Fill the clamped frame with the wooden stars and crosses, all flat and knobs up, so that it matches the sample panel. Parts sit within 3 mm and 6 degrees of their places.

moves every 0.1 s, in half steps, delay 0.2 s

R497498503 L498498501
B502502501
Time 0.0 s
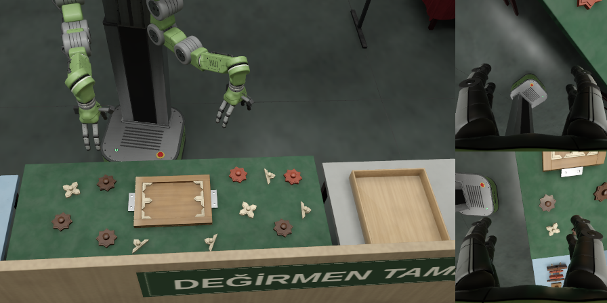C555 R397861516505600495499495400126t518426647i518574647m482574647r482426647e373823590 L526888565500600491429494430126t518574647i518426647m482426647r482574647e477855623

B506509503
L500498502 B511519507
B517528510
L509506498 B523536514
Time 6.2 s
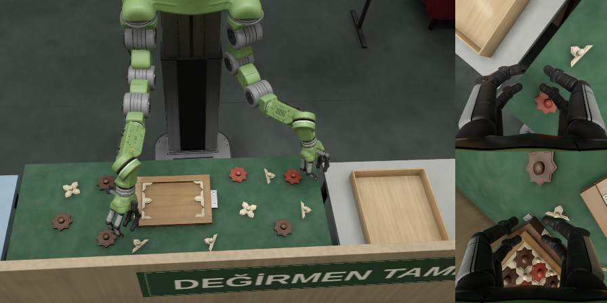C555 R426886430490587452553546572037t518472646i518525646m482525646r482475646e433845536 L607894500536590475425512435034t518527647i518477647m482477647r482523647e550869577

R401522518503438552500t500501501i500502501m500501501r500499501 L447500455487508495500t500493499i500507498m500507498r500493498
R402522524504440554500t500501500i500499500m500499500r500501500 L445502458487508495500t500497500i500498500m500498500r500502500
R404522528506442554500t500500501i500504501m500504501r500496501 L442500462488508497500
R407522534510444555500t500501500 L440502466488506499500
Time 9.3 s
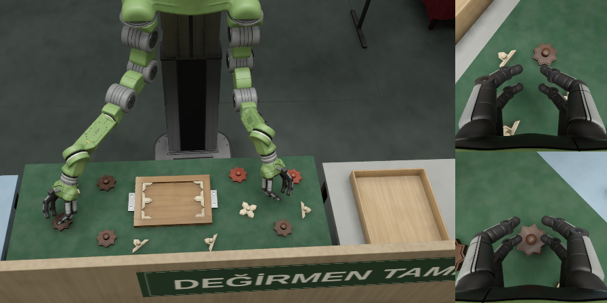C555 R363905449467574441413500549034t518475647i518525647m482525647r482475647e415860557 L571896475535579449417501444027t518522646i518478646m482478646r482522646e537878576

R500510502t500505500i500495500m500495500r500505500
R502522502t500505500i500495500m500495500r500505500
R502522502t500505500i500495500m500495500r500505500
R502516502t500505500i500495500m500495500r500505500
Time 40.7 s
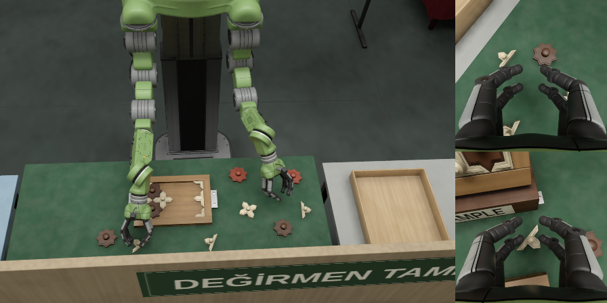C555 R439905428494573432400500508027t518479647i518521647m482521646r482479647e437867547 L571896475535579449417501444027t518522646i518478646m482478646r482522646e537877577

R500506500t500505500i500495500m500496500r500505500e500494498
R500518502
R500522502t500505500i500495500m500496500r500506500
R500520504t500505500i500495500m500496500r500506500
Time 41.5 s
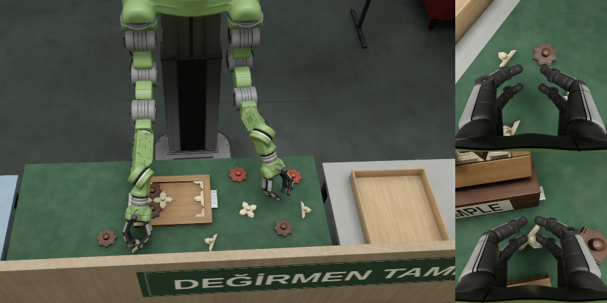C555 R439910428494573432400500508010t518488647i518513647m482516647r482487647e437868548 L571896475535579449417501444027t518522646i518478646m482478646r482522646e537876577

Rt500505500i500494500
Rt500501499i500498499m500498499r500503499
Rt500503498i500494497m500492498r500508497
Rt500507496i500489494m500487496r500514495
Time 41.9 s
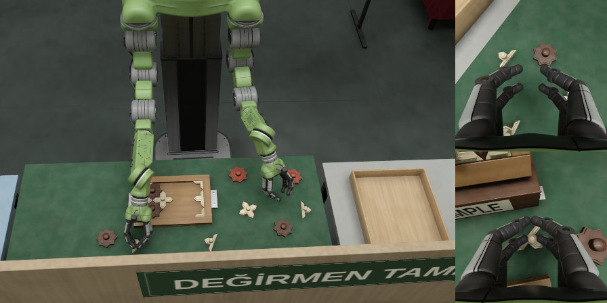C555 R439910428494573432400500508000t518493647i518507647m482517647r482487647e437868548 L571896475535579449417501444027t518522646i518478646m482478646r482522646e537876577

Rt500510495i500485492m500483493r500517492
Rt500503498i500495497m500493497r500508497
R500494502t500501500i500498499m500496499r500505499
R500486502t500500499i500499499
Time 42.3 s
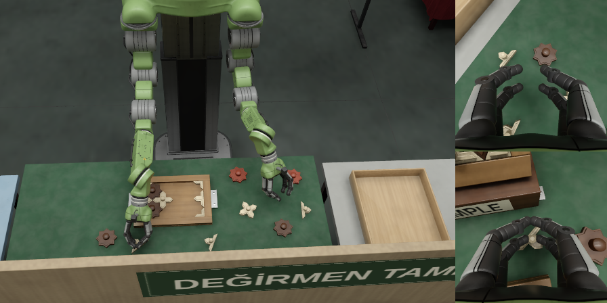C555 R439910428494573432400500508000t518494645i518505645m482515646r482489646e437868548 L571896475535579449417501444027t518522646i518478646m482478646r482522646e537876577

R503468508498504500500t500501499r500505498
R510448517498512500500t500501499i500498499
R519442528500522500500
R528452539500532500500
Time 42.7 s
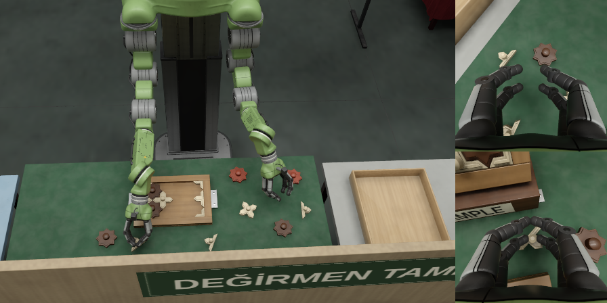C555 R439906428493572431401500510000t518493645i518506645m482516647r482489647e437867548 L571896475535579449417501444027t518522646i518478646m482478646r482522646e537876577

R533470547500540500500t500502500i500497499
R536480551500542500500
R536488553502542500500
R536496555502542500500
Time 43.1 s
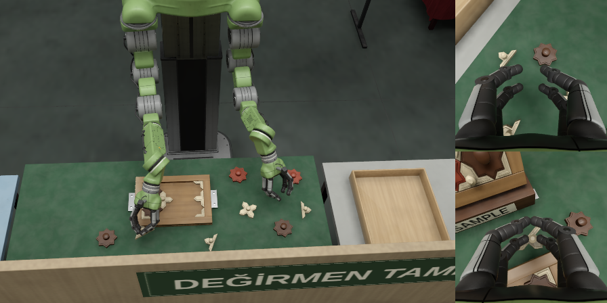C555 R444897436478572435406501533000t518493646i518506645m482516647r482489646e442866552 L571896475535579449417501444027t518522646i518478646m482478646r482522646e537876577

R538502556500542502500
R543506560500542502500
R540512558502536500500
R538514554502528500500
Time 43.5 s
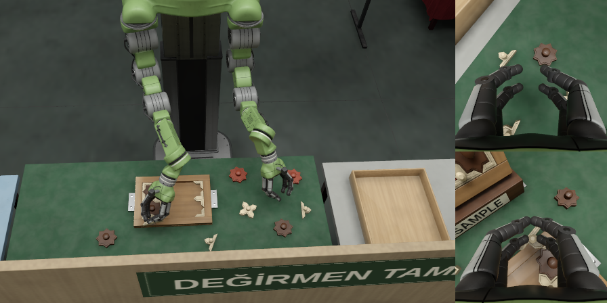C555 R451897448460572444419501558000t518493646i518506646m482516647r482489646e449866554 L571896475535579449417501444027t518522646i518478646m482478646r482522646e537876577

R526514539502518500500
R512508521
hold
R498500502500502500500
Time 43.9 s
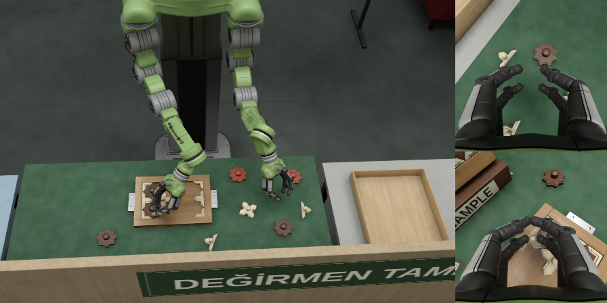C555 R458899457451573452430500571000t518493646i518506646m482516647r482489646e454865557 L571896475535579449417500444027t518522646i518478646m482478646r482522646e537876577

hold
R498498502
hold
R500506502
R500520502
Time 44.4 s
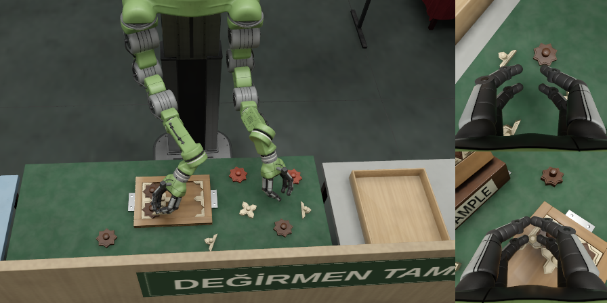C555 R457899458451573452431500572000t518493646i518506646m482516647r482489646e455865556 L571896475535579449417500444027t518522646i518478646m482478646r482522646e537876577

R500528502
R500526502
R500520500
R498514500
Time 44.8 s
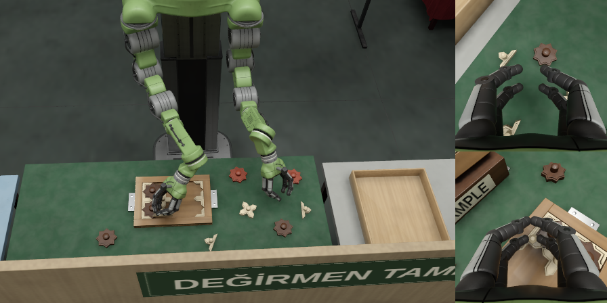C555 R458904458451573452431500572000t518493646i518506646m482516647r482489646e455867557 L571896475535579449417500444027t518522646i518478646m482478646r482522646e537876577

R496512502
R496510502
hold
hold
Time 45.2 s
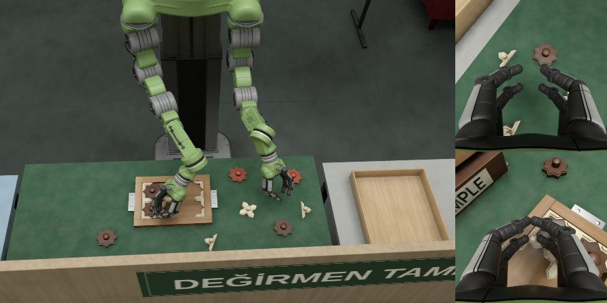C555 R458907457451573452431500572000t518493646i518506646m482516647r482489646e455868557 L571896475535579449417500444027t518522646i518478646m482478646r482522646e537876577

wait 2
Rt500500499i500499499m500496498r500503498
Rt500493500i500507500m500501499r500496499
Rt500485501i500516501m500507500r500489500
Rt500484501i500518501m500509500r500488500
Ri500513501r500490501
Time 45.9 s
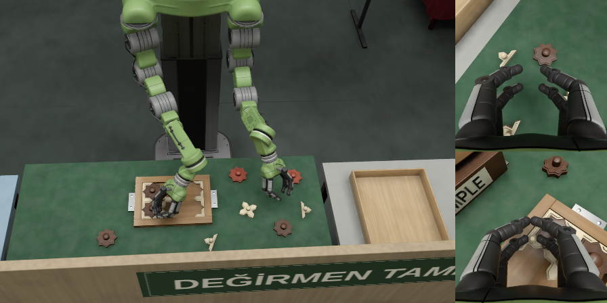C555 R457908457451573452431500572000t518491645i518507645m482517646r482487646e455868557 L571896475535579449417500444027t518522646i518478646m482478646r482522646e537876577

Rt500495500
hold
hold
R498492502
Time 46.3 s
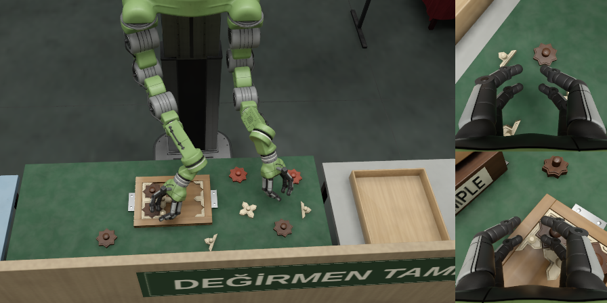C555 R457908457451573452431500572034t518475647i518525647m482525646r482475647e455868557 L571896475535579449417500444027t518522646i518478646m482478646r482522646e537876577

R498478502
R488464497500494500500
R466458487500488500500
R439464476500478500500
R418476466500470500500
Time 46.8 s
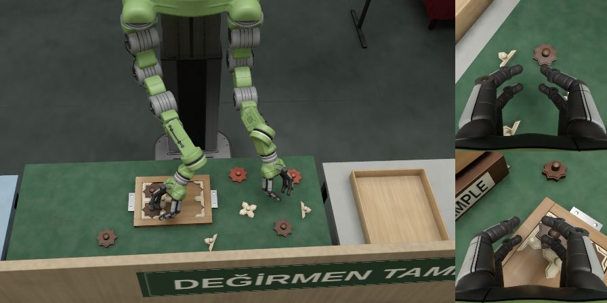C555 R457905457451573452430500572034t518475647i518525647m482525646r482475647e454867557 L571896475535579449417500444027t518522646i518478646m482478646r482522646e537876577

R403488462500466500500
R399496458500466500500
R399504458500466500500
R401508458498468500500
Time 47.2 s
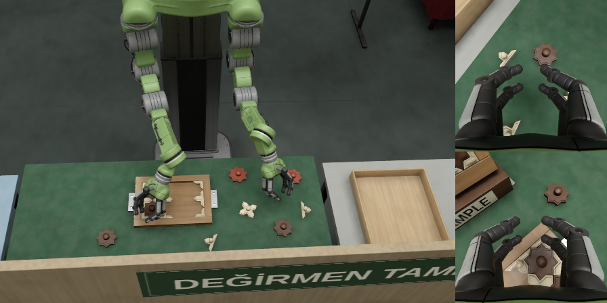C555 R442899450462573444417500556035t518475647i518525647m482525646r482475647e445868558 L571896475535579449417500444027t518522646i518478646m482478646r482522646e537876577

R403514460498470500500
R405518462498472500500
R416520467500478498500
R435520475500486498500
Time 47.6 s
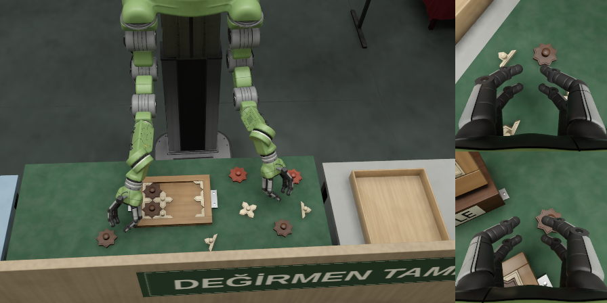C555 R422900440475573437407500536035t518475647i518525647m482526646r482475647e435869556 L571896475535579449417500444027t518522646i518478646m482478646r482522646e537876577

R460516486498494500500
R483508496
hold
hold
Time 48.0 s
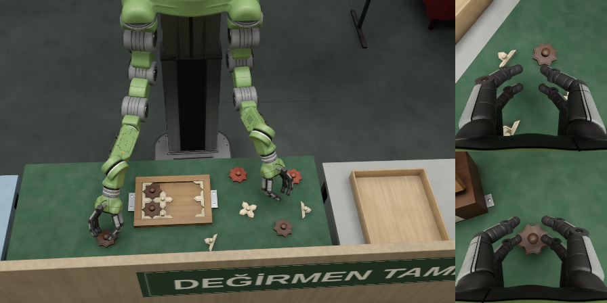C555 R408905434483573434403500525035t518475647i518525647m482526646r482475647e428868551 L571896475535579449417501444027t518522646i518478646m482478646r482522646e537876577

hold
hold
R500512502t500503500i500497500m500498500r500503500
R500524502t500505500i500495500m500496500r500505500
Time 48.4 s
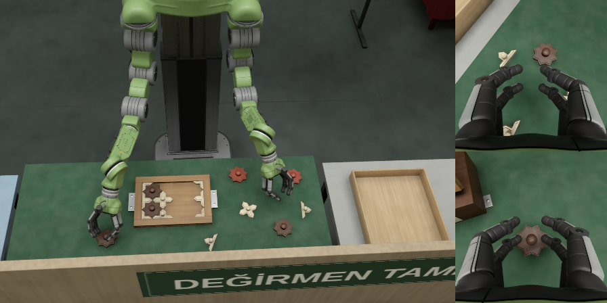C555 R408905433483573434403500525035t518475647i518525647m482526646r482475647e428869551 L571896475535579449417500444027t518522646i518478646m482478646r482522646e537876577

R500524502t500505500i500495500r500505500
R500516502t500505500i500495500m500496500r500505500
Rt500505500i500495500m500496500r500505500
Rt500505500i500495500m500496500r500505500
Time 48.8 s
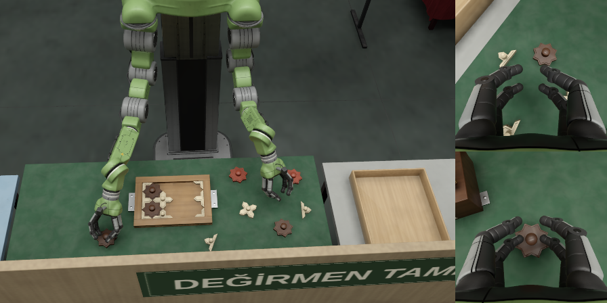C555 R408909433483573434403500525026t518479647i518521647m482523646r482479647e428870551 L571896475535579449417501444027t518522646i518478646m482478646r482522646e537876577

Rt500505500i500495500m500496500r500505500
Rt500505500i500495500m500501500r500501500
Rt500505500i500495500m500501500
Rt500505500i500495500
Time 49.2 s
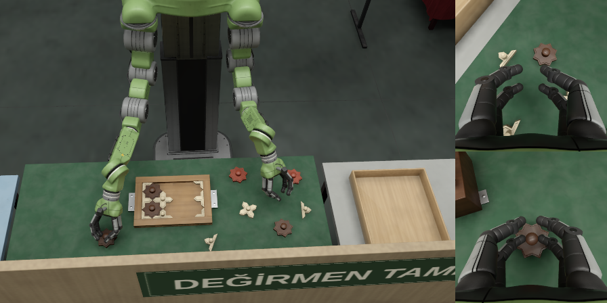C555 R408910433483573434403500525015t518485647i518516647m482519647r482482647e428870552 L571896475535579449417501444027t518522646i518478646m482478646r482522646e537876577

Rt500505500i500495500
Rt500505500i500495500
Rt500504500i500495500
Rt500501499i500497498m500496499r500505498
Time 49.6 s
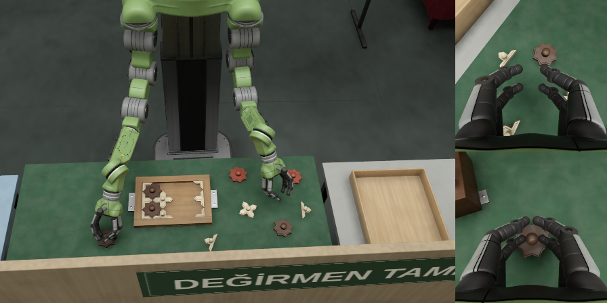C555 R408910433483573434403500525003t518492647i518510647m482520647r482482647e428870552 L571896475535579449417501444027t518522646i518478646m482478646r482522646e537876577

Rt500504497i500492495m500491497r500510496
Ri500493496r500509497
R500490502t500502499i500497499m500495499r500505499
R502478504
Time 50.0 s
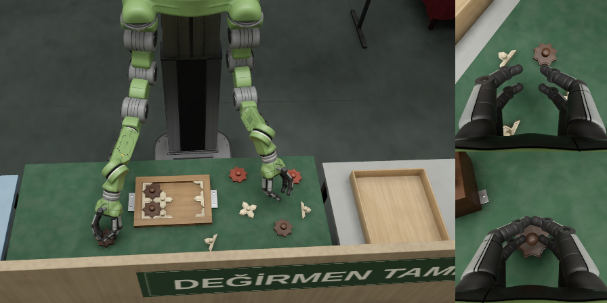C555 R408910433483573434403500525000t518494646i518507646m482520646r482484646e428870552 L571896475535579449417501444027t518522646i518478646m482478646r482522646e537876577

R513460507i500497499
R530448513e513480505 Le500502498
R557448524
R582456534502502500500r500505498
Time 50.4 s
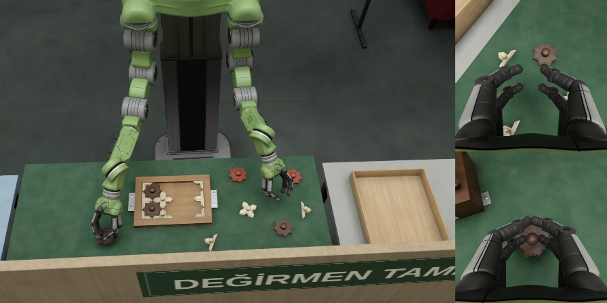C555 R409906434483573434403500525000t518494646i518507646m482520647r482484647e428869552 L571896475535579449417501444027t518522646i518478646m482478646r482522646e537876577

R597470538
R601476538500502500500
R601486540500502500500
R601490540
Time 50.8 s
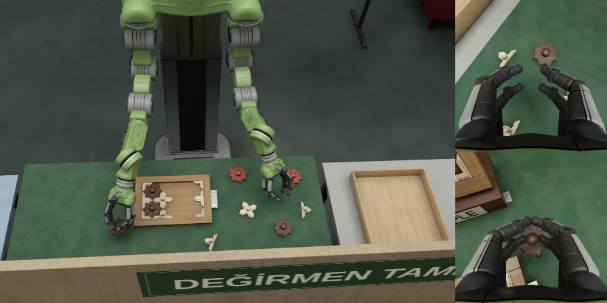C555 R424897440482573434404500526000t518494646i518507646m482520647r482484646e434868557 L571896475535579449417501444027t518522646i518478646m482478646r482522646e537877577

R601496540500502500500
R601498540
R603500539500502500500
R601504542502502500500
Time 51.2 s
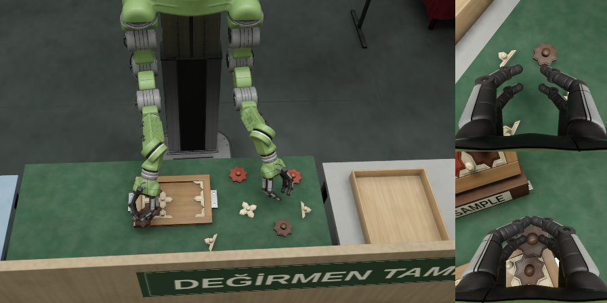C555 R444895448481573434404500528000t518494646i518507646m482520647r482484646e441869563 L571896475535579449417501444027t518522646i518478646m482478646r482522646e537877577

R599506540
R599508540
R599510538500502498500
R592512536
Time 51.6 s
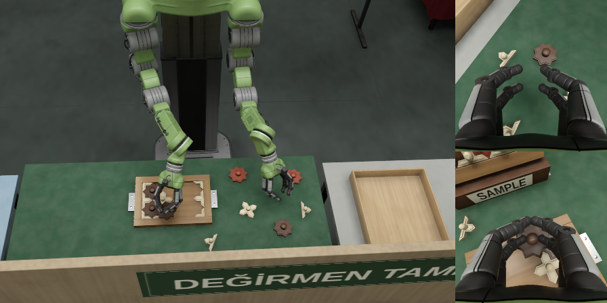C555 R465896457480573435404500529000t518494646i518507646m482520647r482484646e448870567 L571896475535579449417501444027t518522646i518478646m482478646r482522646e537877577

R578514532
R555510524
R528506515
R509502505
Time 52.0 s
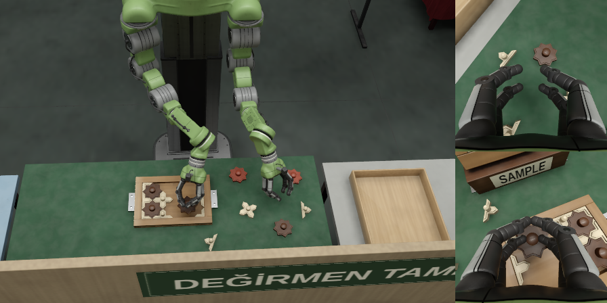C555 R484898464480573435405500530000t518494646i518507646m482520647r482484646e455870568 L571896475535579449417501444027t518522646i518478646m482478646r482522646e537877577

hold
hold
hold
hold
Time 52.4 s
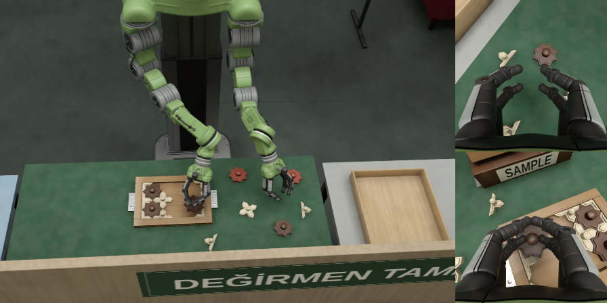C555 R488900466480573435405500530000t518494646i518507646m482520647r482484646e456870568 L571896475535579449417500444027t518522646i518478646m482478646r482522646e537877577

hold
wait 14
R498514502500506502500
R498528500502510502500
R500530500
